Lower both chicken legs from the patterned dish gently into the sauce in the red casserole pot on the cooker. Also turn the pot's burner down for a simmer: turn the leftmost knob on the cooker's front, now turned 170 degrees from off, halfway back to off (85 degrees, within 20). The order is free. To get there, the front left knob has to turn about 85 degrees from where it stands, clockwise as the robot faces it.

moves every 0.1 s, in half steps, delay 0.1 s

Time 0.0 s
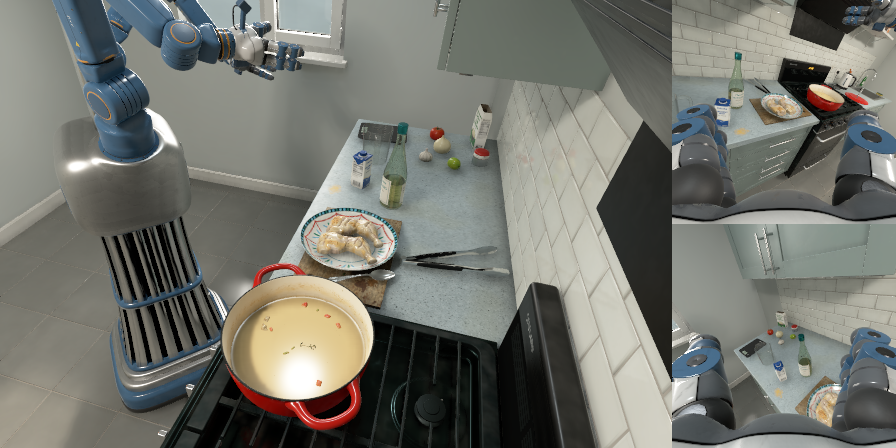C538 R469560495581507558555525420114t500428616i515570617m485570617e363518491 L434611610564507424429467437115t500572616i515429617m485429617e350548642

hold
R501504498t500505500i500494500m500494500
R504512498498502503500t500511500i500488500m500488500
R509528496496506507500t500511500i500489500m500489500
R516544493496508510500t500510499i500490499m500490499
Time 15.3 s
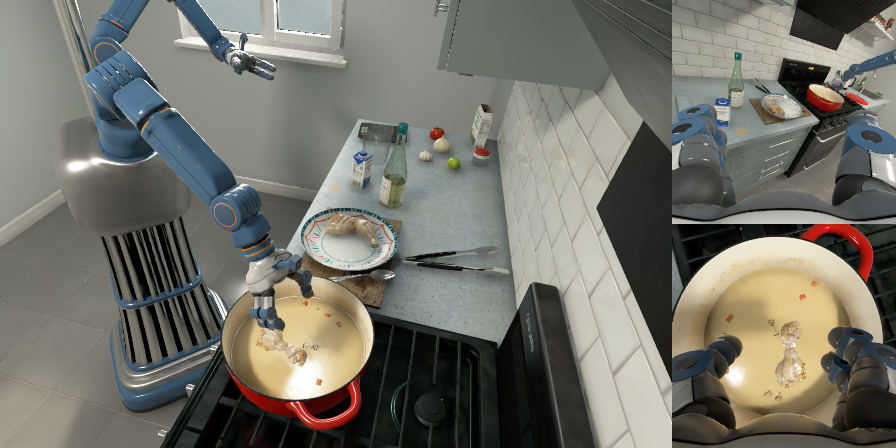C538 R483652389546583468443500418077t500449616i515549617m485549617e403567441 L434611610564507424429467437115t500572616i515429617m485429617e350548642

R530490592500484500500
R531498597500484500500
R534500601500482500500
R533500603500482500500
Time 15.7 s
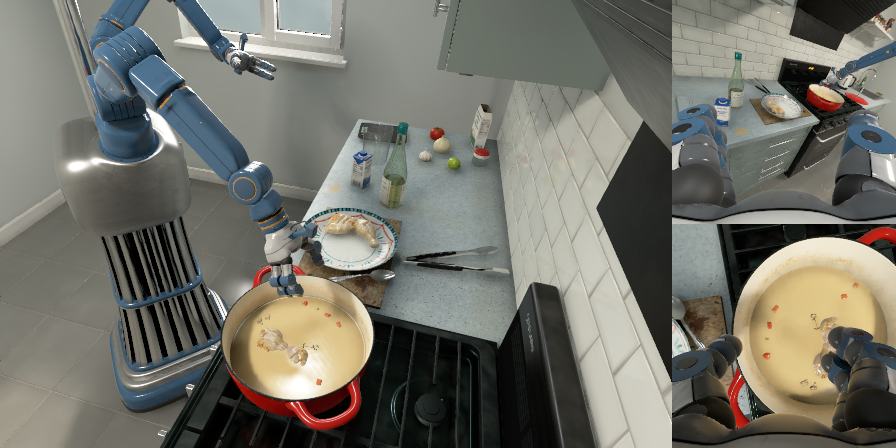C538 R489651407549583473452500412077t500449616i515549617m485549617e406560447 L434611610564507424429467437115t500572616i515429617m485429617e350548642

R531502602500482500500
R529504601501482498500e536476553
R528508602501484498500e538480556
R526510603500484500500e540484558
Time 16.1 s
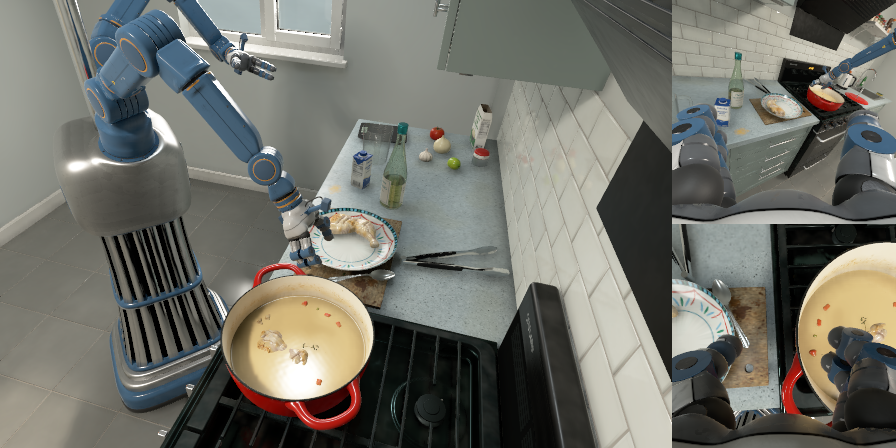C538 R496652430553582480465500406077t500449616i515549617m485549617e413555457 L434611610564507424429467437115t500572616i515429617m485429617e350548642

R523516604500482500500
R523518604500482500500
R523520604500482500500
R523520604500482500500
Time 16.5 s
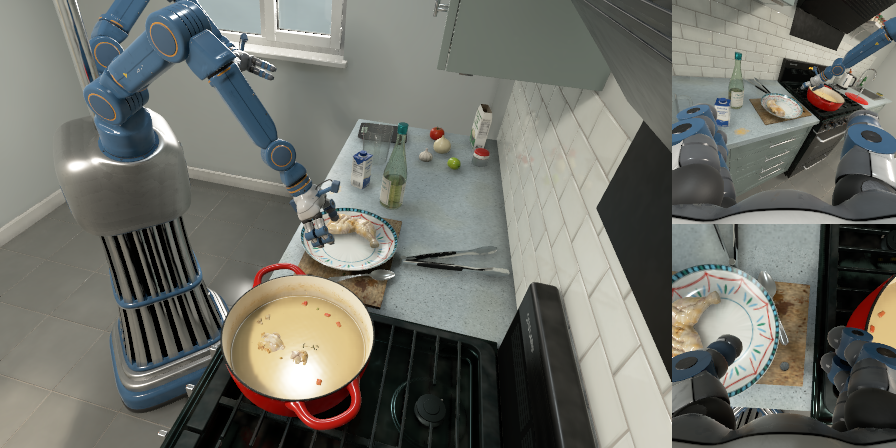C538 R501656453555582488478500403077t500449616i515549617m485549617e422552472 L434611610564507424429467437115t500572616i515429617m485429617e350548642

R521520603500482500500
R521522603500482500500e530510566
R521520603500482500500e526512564
R519520601500484500500e525514562
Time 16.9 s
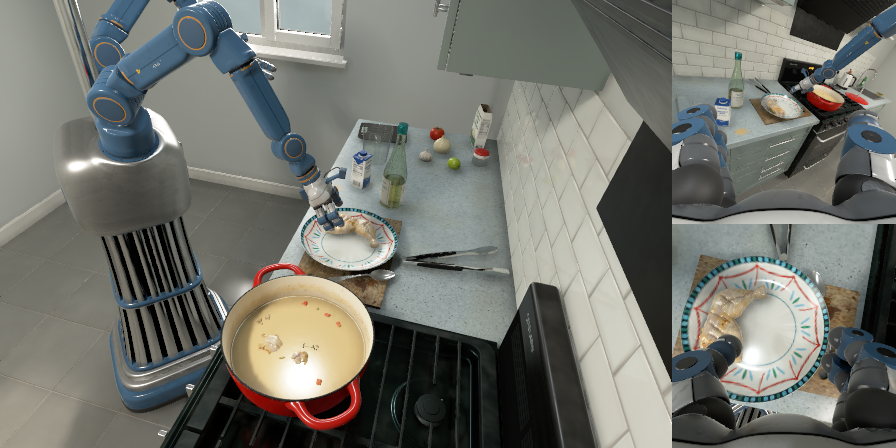C538 R506660476557582495491500400077t500449616i515549617m485549617e430553487 L434611610564507424429467437115t500572616i515429617m485429617e350548642

R520518597498484499500e521514558
R517516583498486499500e517516548
R513514567500488500500e513514536
R509510546500492500500
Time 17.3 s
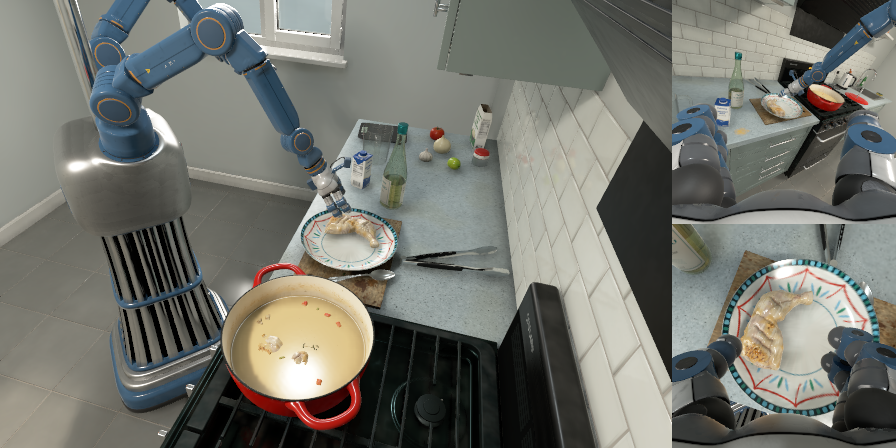C538 R510664496557582501503500400077t500449616i515549617m485549617e435556499 L434611610564507424429467437115t500572616i515429617m485429617e350548642

R505504526501496498500
R502502513
hold
hold
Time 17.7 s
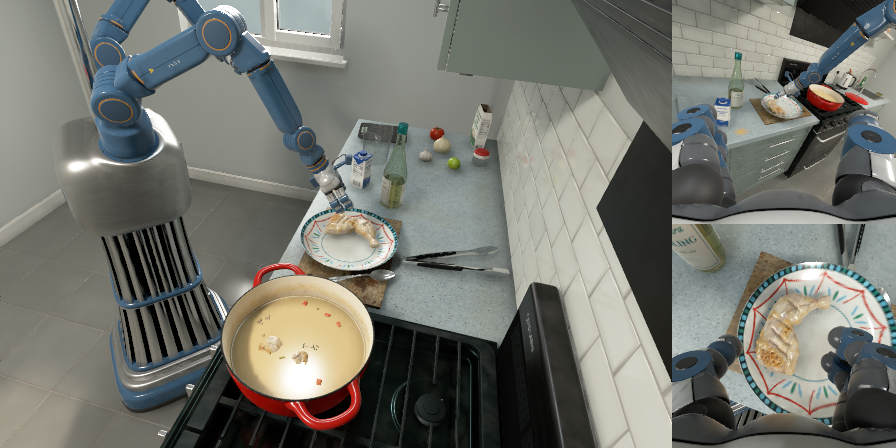C538 R511666501557582503506500400077t500449616i515549617m485549617e436558504 L434611610564507424429467437115t500572616i515429617m485429617e350548642

hold
hold
hold
R498498499
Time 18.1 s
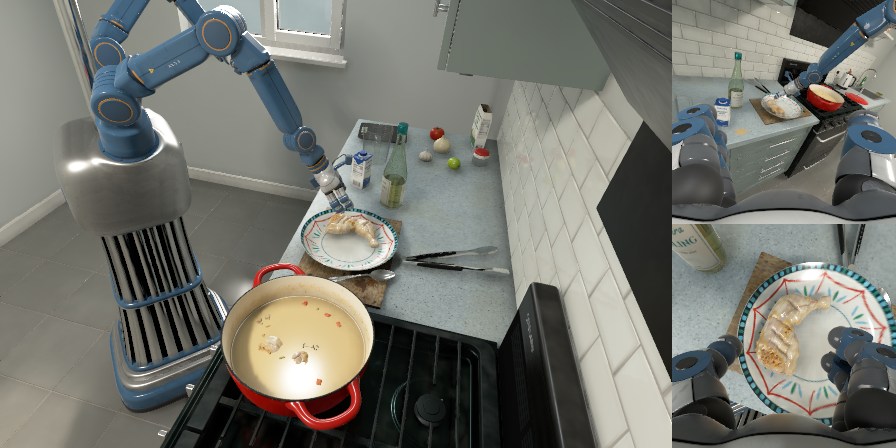C538 R511666501557582503506500400077t500449616i515549617m485549617e436558504 L434611610564507424429467437115t500572616i515429617m485429617e350548642

hold
hold
hold
hold
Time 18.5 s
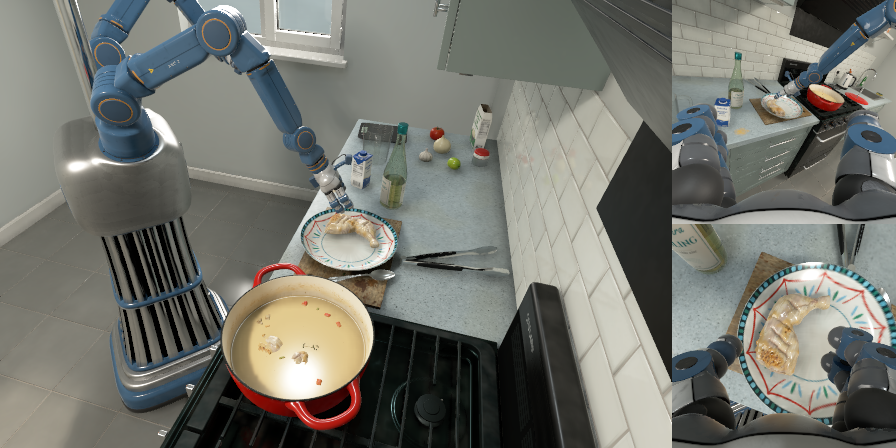C538 R511665501557582503506500400077t500449616i515549617m485549617e436558504 L434611610564507424429467437115t500572616i515429617m485429617e350548642

R503504499500502504500t500498500i500502500m500502500
R508512503499506509500
R513526506498512515500i500501500
R518536509495516520500
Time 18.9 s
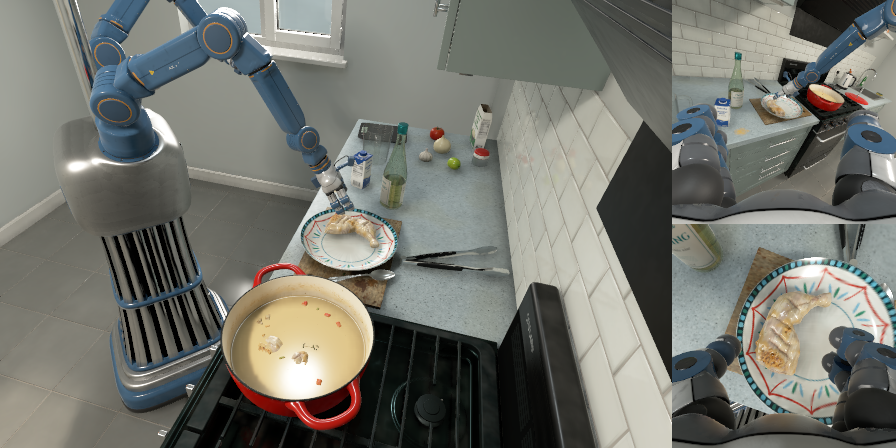C538 R513668501552585500501499400080t500448616i515550618m485550617e438561503 L434611610564507424429467437115t500572616i515429617m485429617e350548642

R520542510493518522500
R520542510496518521500
R516544505498514515500
R512544500497508508500
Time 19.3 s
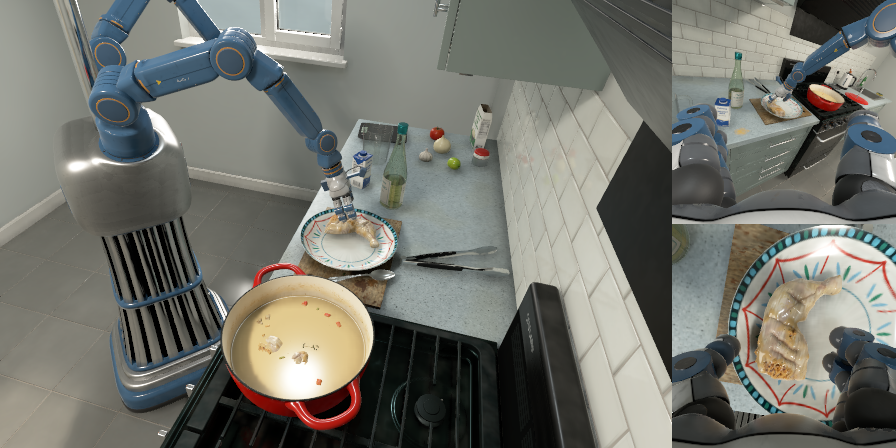C538 R517678503538592491489495401080t500448616i515550618m485551617e443573502 L434611610564507424429467437115t500572616i515429617m485429617e350548642

R508540498
R505534496
R502526489500500500500
R498520485
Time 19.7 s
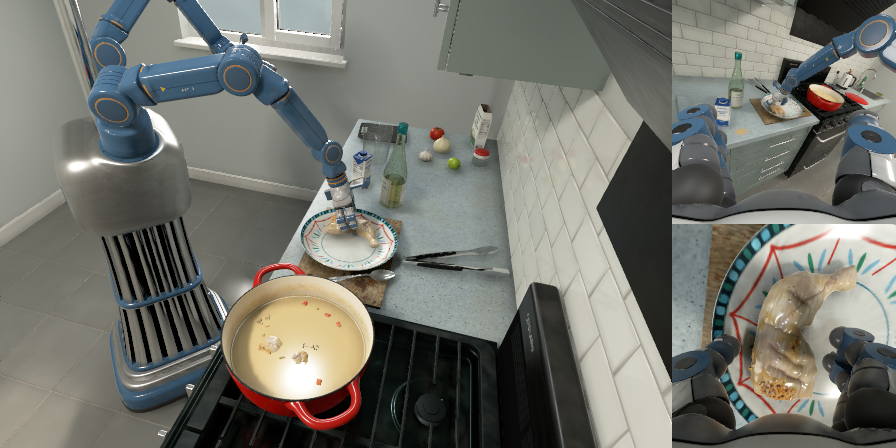C538 R519685503536593490487494401080t500448616i515550618m485551617e445579503 L434611610564507424429467437115t500572616i515429617m485429617e350548642

R498516485
R496516483
R498514485
R498514485
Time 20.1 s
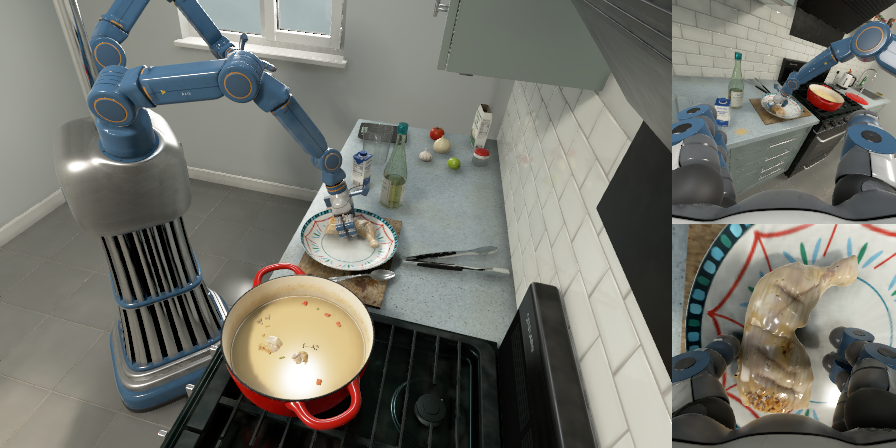C538 R518690499536593490487494401081t500447616i515550618m485551617e446583500 L434611610564507424429467437115t500572616i515429617m485429617e350548642

R497510489
R498508492t500501500
hold
R498502499
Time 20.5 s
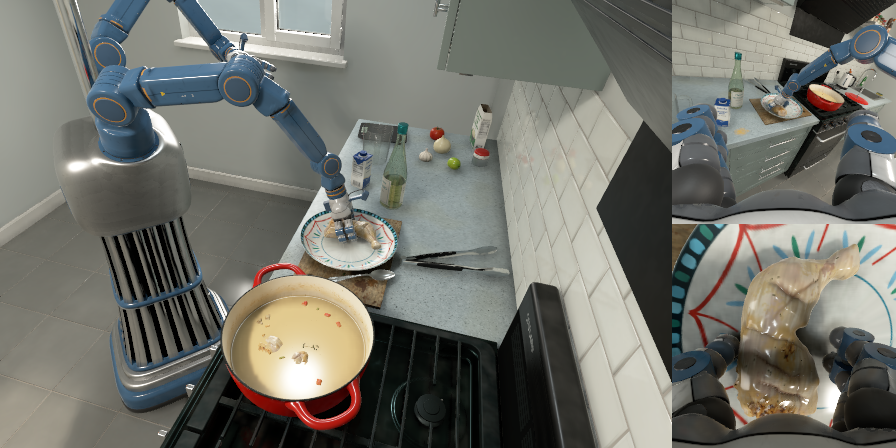C538 R518691497536593490487494401080t500448616i515550618m485551617e446584499 L434611610564507424429467437115t500572616i515429617m485429617e350548642

hold
hold
Rt500503500i500498500m500497500
Rt500505500i500495500m500495500
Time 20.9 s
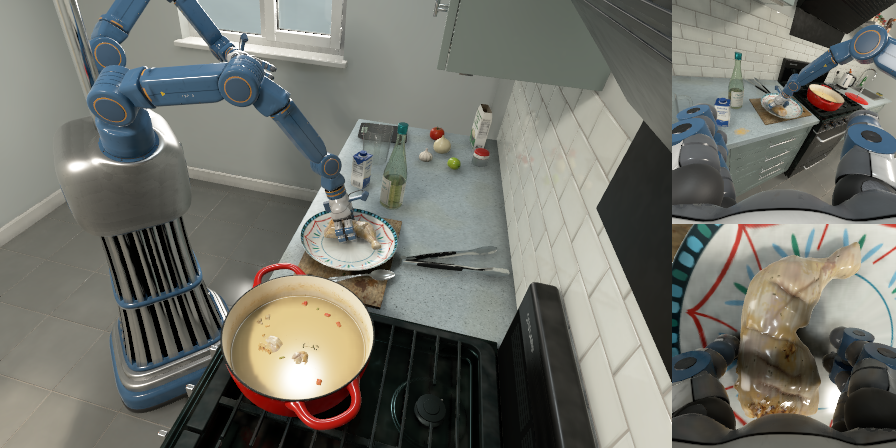C538 R518691497536593490487494401080t500448616i515550618m485551617e446584499 L434611610564507424429467437115t500572616i515429617m485429617e350548642

Rt500505500m500495500
Rt500505500i500495500m500495500
Rt500505500i500495500m500495500
Rt500505500i500495500m500495500
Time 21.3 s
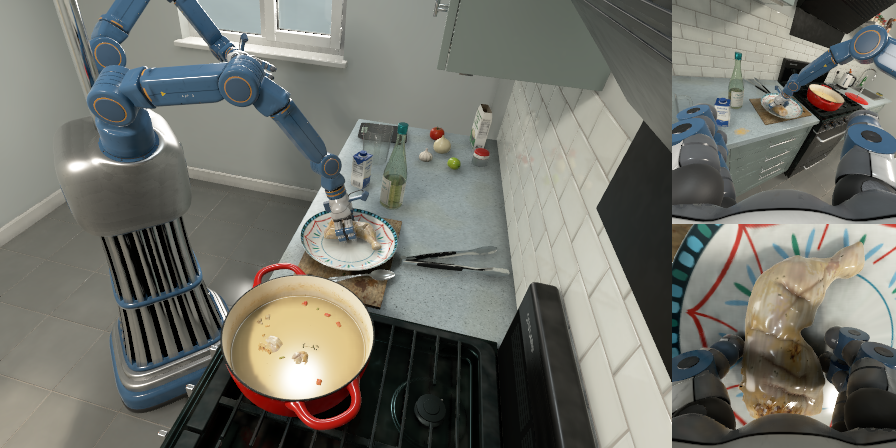C538 R518691497536593490487494401071t500453616i515546618m485546617e446584499 L434611610564507424429467437115t500572616i515429617m485429617e350548642

Rt500505500i500495500m500495500
Rt500505500i500495500m500495500
Rt500505500i500495500m500495500
Rt500505500i500495500m500495500
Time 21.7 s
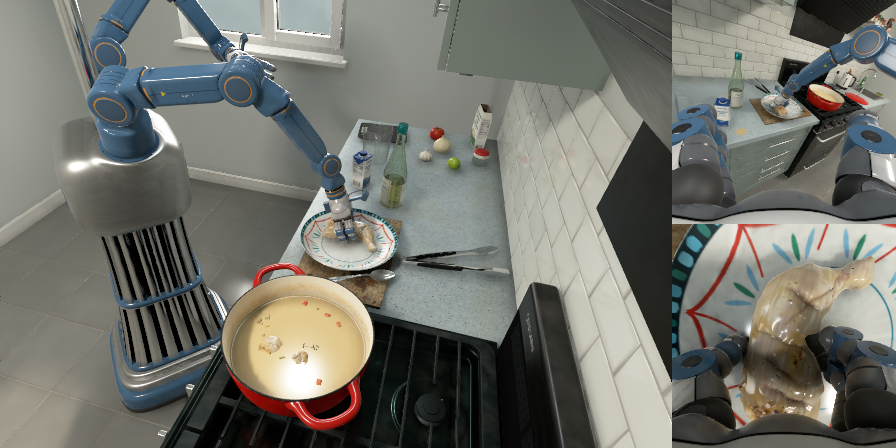C538 R518692497536593490487494401063t500456616i515540618m485544617e446584499 L434611610564507424429467437115t500572616i515429617m485429617e350548642

Rt500500499i500495500
Ri500495500m500499500
Ri500494500
Ri500494500
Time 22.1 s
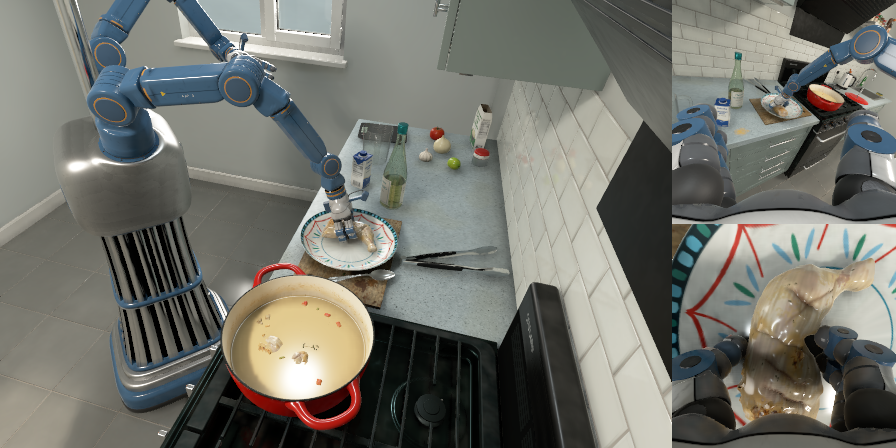C538 R518691497536593490487494401062t500455615i515536618m485543618e446584499 L434611610564507424429467437115t500572616i515429617m485429617e350548642

Rt500500501i500494500
Ri500493500
Ri500493499
Rt500501500i500493499
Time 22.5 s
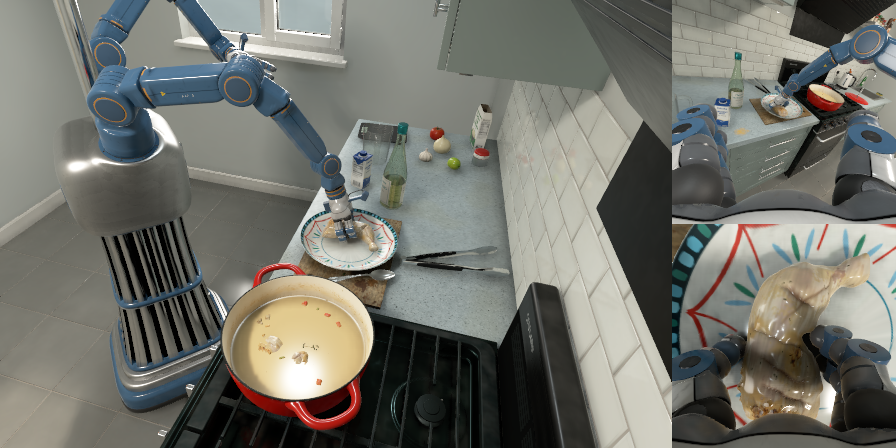C538 R518691497536593490487494401062t500453616i515532618m485543618e446584499 L434611610564507424429467437115t500572616i515429617m485429617e350548642

Rt500500499i501493499
Ri501493500
Ri501494500
Rt500501500i501493499
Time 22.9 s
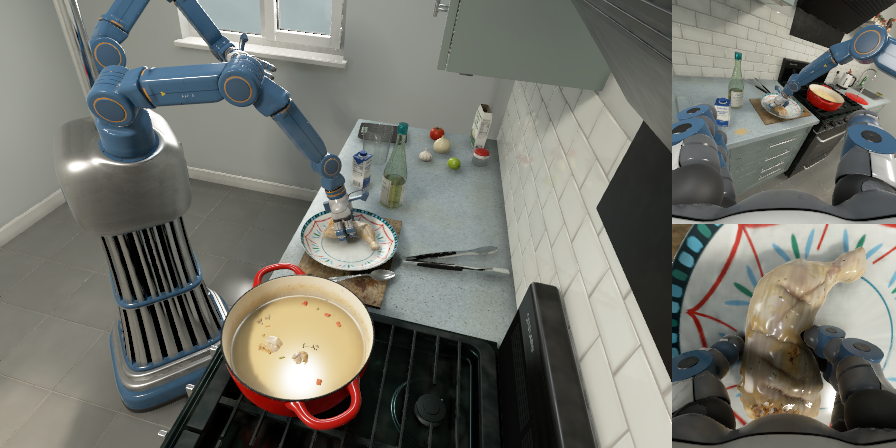C538 R518691497536593490487494401060t500452615i515526618m485543618e446584499 L434611610564507424429467437115t500572616i515429617m485429617e350548642

Ri501492499
hold
Rt500501501
Rt500511500i500491496m500492499
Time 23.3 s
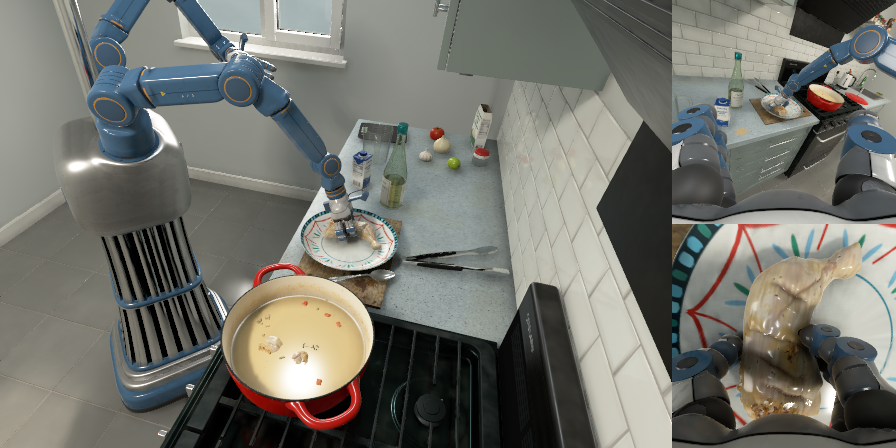C538 R518691497536593490487494401060t500451616i515523619m485543618e446584499 L434611610564507424429467437115t500572616i515429617m485429617e350548642

Rt500522496i500484491m500484497
Rt500529492i500479487m500478494
Rt500528491i500478487m500479494
Rt500527491i499478487m500479494
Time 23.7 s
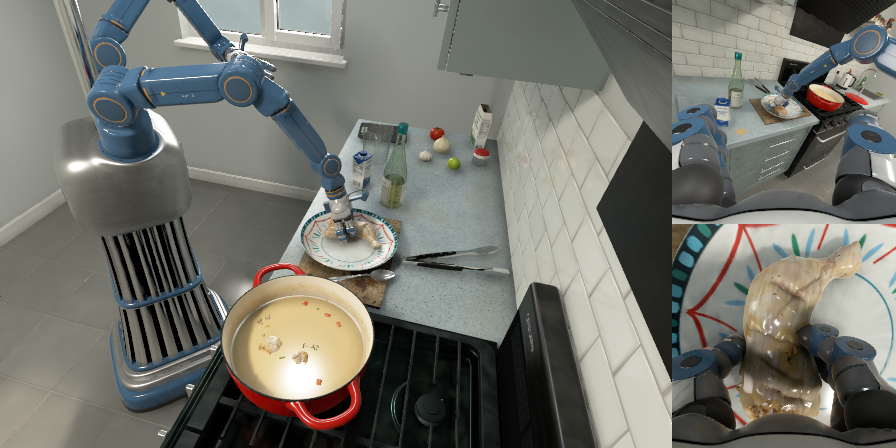C538 R518692497536593490487494401050t500457615i516521617m485539617e446584499 L434611610564507424429467437115t500572616i515429617m485429617e350548642

R500496500
R500490500i499478488
R500480500m500480494
R498462499
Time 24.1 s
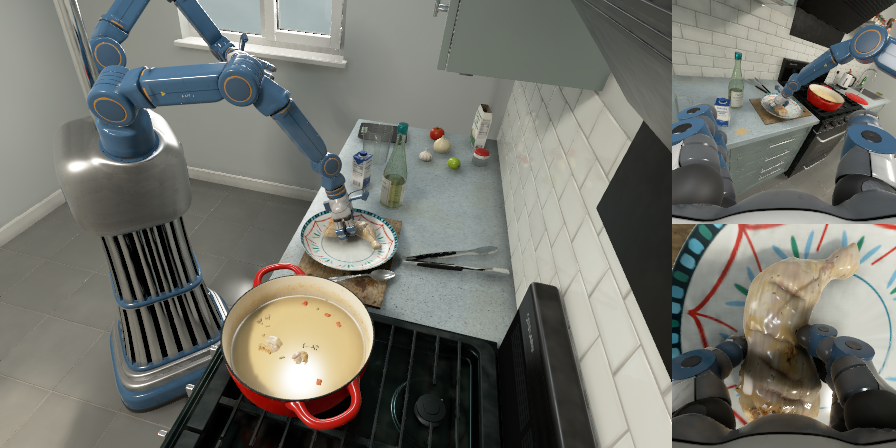C538 R518690497536593490487494401049t500457615i515520618m485537617e445583499 L435611610564507424429467437115t500572616i515429617m485429617e350548642

R498442499501500498500t500526492i500478487
R497422493501500494500
R492412486502500489500t500526491i500477486
R491410476502500482500
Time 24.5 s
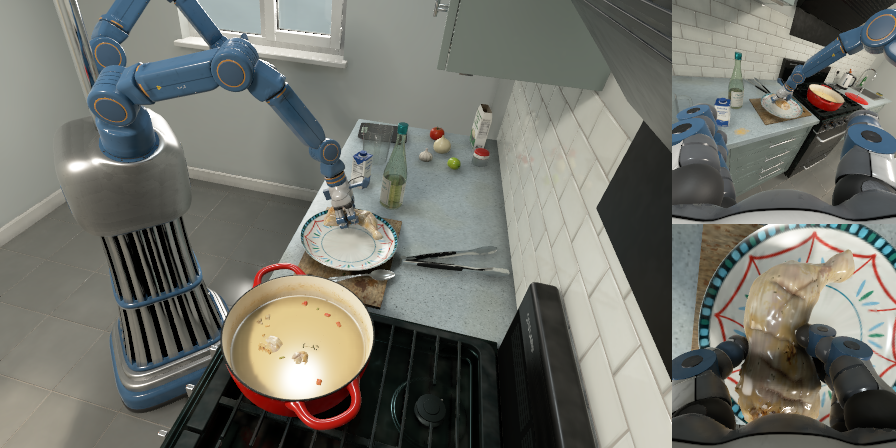C538 R518677496540591490487495401048t500458615i515520618m485537617e443574498 L435611610564507424429467437115t500572616i515429617m485429617e350548642

R490416470503500476500m500480493
R491436473504500479500t500526491
R493460481503500488500
R496482491501500494500
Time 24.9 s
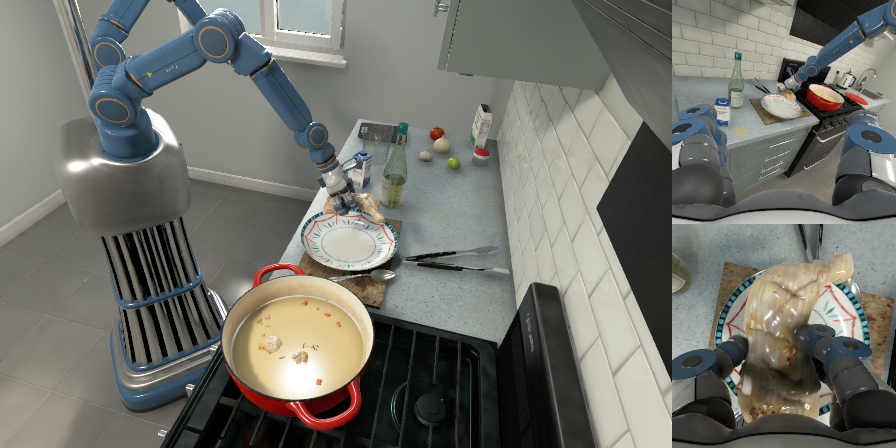C538 R516662490553585493487500401047t500458615i515519618m484536617e436559497 L434611610564507424429467437115t500572616i515429617m485429617e350548642

R499492497
hold
hold
R498494492
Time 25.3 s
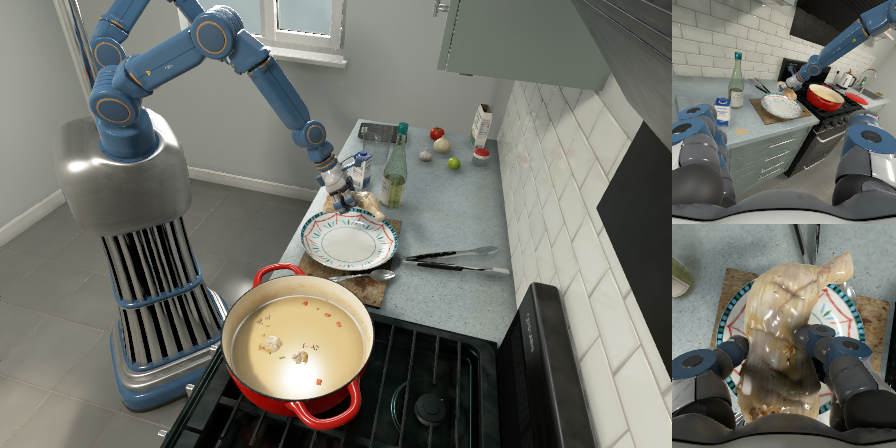C538 R516660490554584493487500401047t500458615i515519618m484536617e435557498 L435611610564507424429467437115t500572616i515429617m485429617e350548642

R495488481500502500500
R493478462498506499500
R491470447499510497500
R488460432499512497500
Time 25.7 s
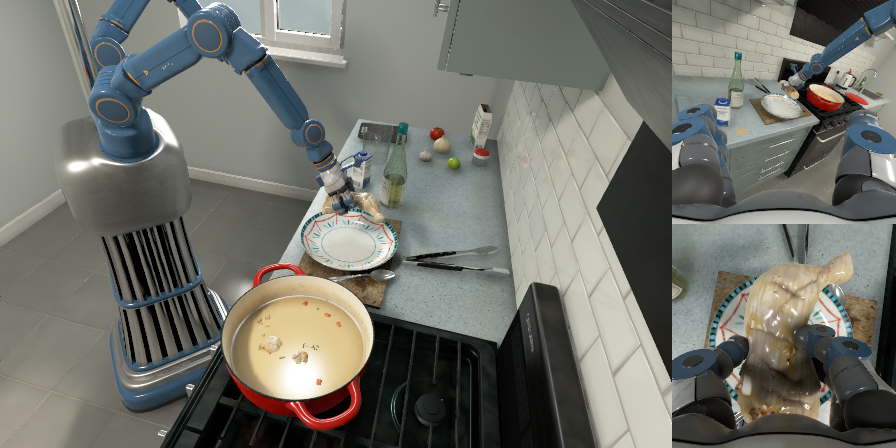C538 R515656482554583490483500402047t500458615i515519618m484536617e433555494 L435611610564507424429467437115t500572616i515429617m485429617e350548642

R484456419499514497500
R483456410499514497500
R484460405499516497500
R485468403498516496500
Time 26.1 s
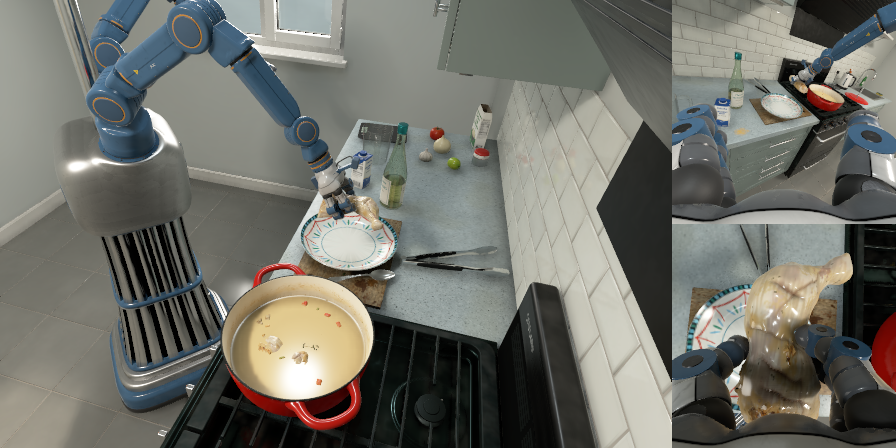C538 R512649466555582485473500404047t500458615i515519618m484536617e428551485 L434611610564507424429467437115t500572616i515429617m485429617e350548642

R483478402498516496500e483498463
R483488398498516496500e486506458
R483494395498516496500e486514454
R481496394499516497500e486518451
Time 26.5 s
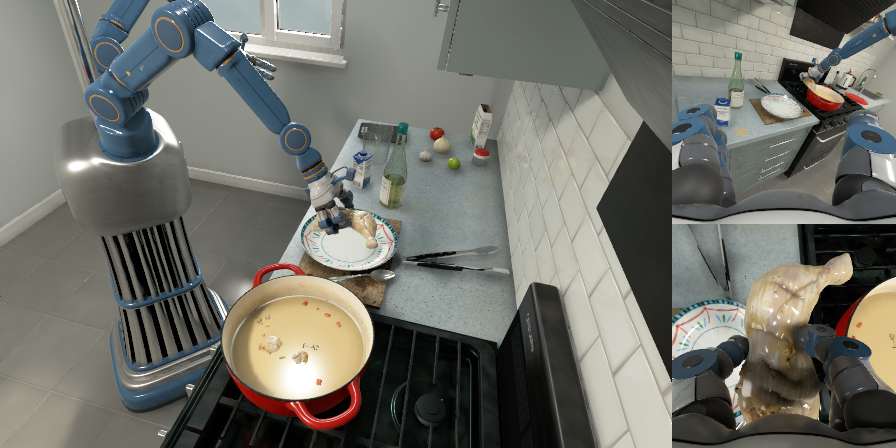C538 R509645444554580476462499408047t500458615i515519618m484536617e423551476 L434611610564507424429467437115t500572616i515429617m485429617e350548642

R483498395499516497500
R483498395499516494500
R483498395499516494500
R483498395498516496500
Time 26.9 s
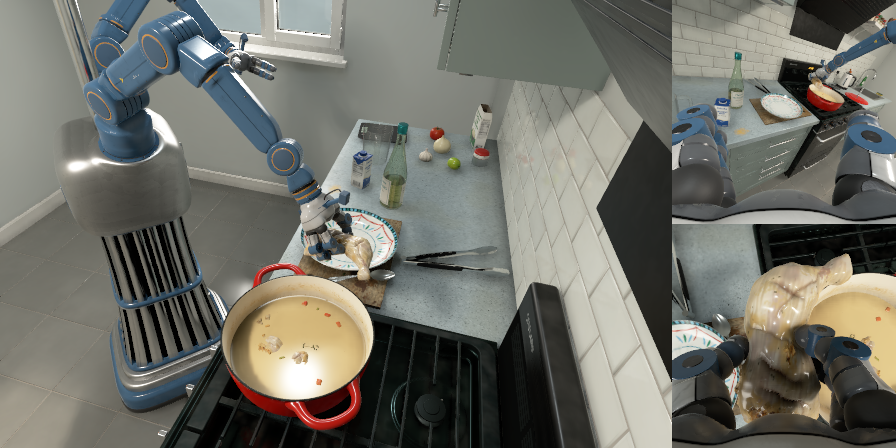C538 R505645417553579468449500414046t500458615i515519618m484536617e419557462 L434611610564507424429467437115t500572616i515429617m485429617e350548642

R482500400498516496500
R484512412499514497500
R486524428500510500500e490550456
R489542449501508503500
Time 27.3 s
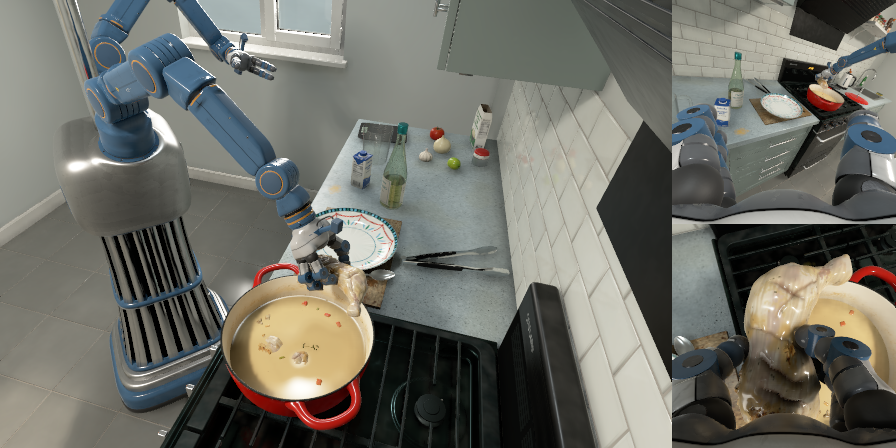C538 R502648398550578463441500419046t500458615i515519618m484536617e417567452 L434611610564507424429467437115t500572616i515429617m485429617e350548642

R493556465502506504500
R500568486504502505500
R499576497504500505500
R499572502504500505500
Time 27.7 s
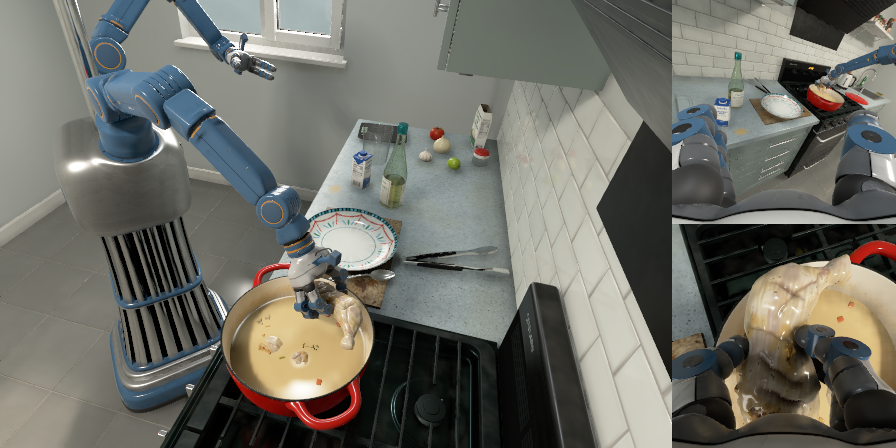C538 R501661393547581464439500421046t500458615i515519618m484536617e418577448 L434611610564507424429467437115t500572616i515429617m485429617e350548642

R497564501504500505500
R498552499
R500542500
R501532503500500500500
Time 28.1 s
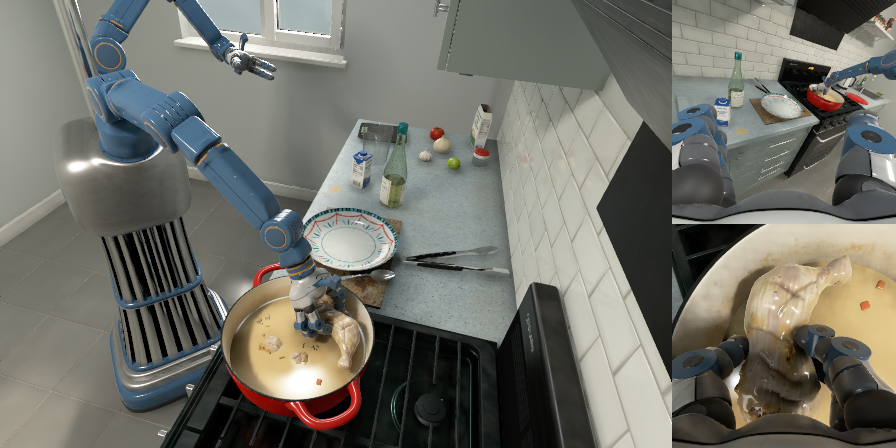C538 R501675393544583466439500421046t500458615i515519618m484536617e420589446 L434611610564507424429467437115t500572616i515429617m485429617e350548642

R499526502
R497522501
R498516499m501481494
R498512499
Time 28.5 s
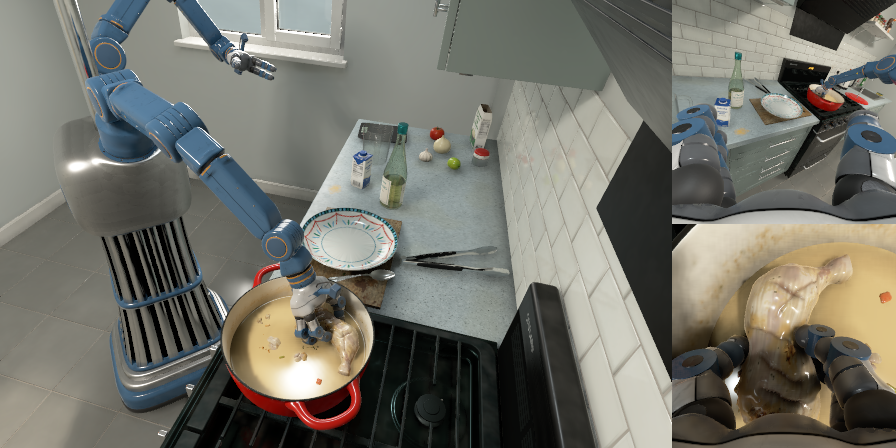C538 R501681393544583466439500421046t500458615i515519618m484536617e421595447 L434611610564507424429467437115t500572616i515429617m485429617e350548642

R500506500
R499502502
R499500502
hold
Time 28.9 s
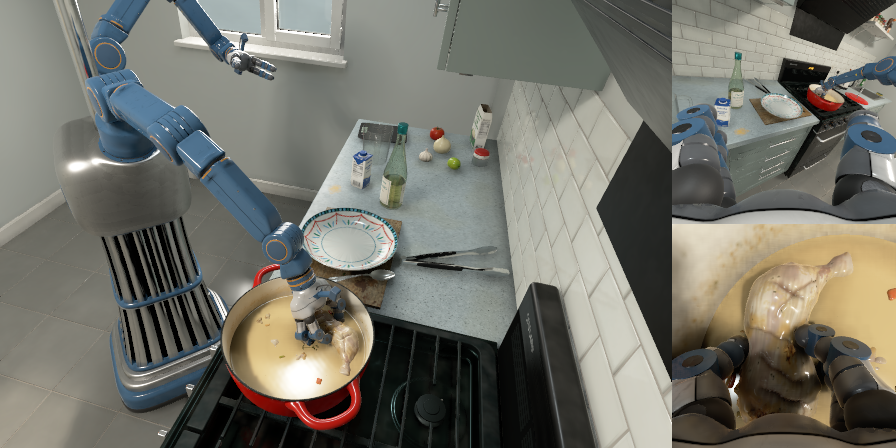C538 R501682393544583466439500421046t500458615i515519618m484536617e421596447 L434611610564507424429467437115t500572616i515429617m485429617e350548642

hold
R498500499t500524493i500481489m500483495
Rt500514498i500498497m500493499
R500500500t500501501i500517500m500504501
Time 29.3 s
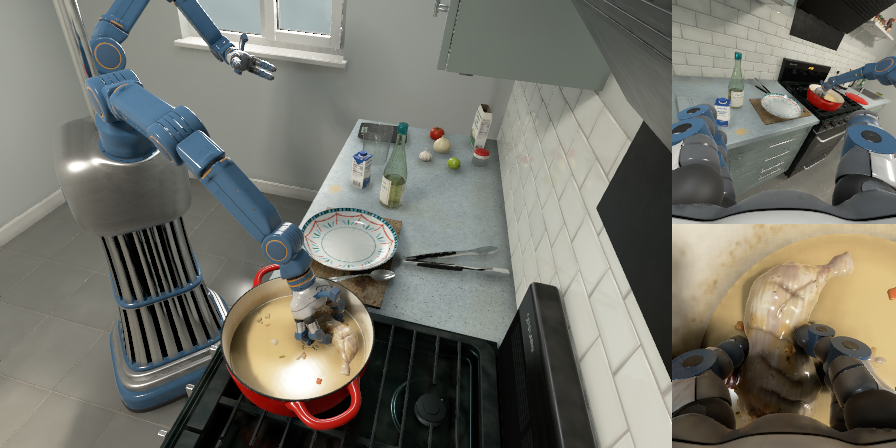C538 R501683393544583466439500421048t500458615i515520618m484537617e421596447 L434611610564507424429467437115t500572616i515429617m485429617e350548642

Rt500497500i500523499m501507500
Rt500497500i501523498m501505500
Ri501516498
Ri501507499
